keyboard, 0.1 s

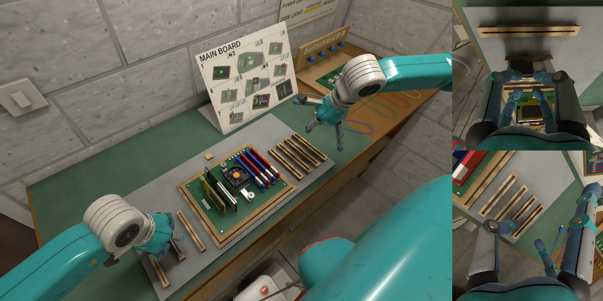R 257 494 475, -14 96 25, 80 -4 60, 39, tips 0 -26 123, 93 0 111, 0 26 123, -96 0 109. L -149 562 173, 17 97 19, -98 14 16, 29, tips 0 21 123, 21 0 123, 0 -21 123, -21 0 123. Base. Camera 1521, -1 79 61, 100 2 0

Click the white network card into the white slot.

L> a1 f6
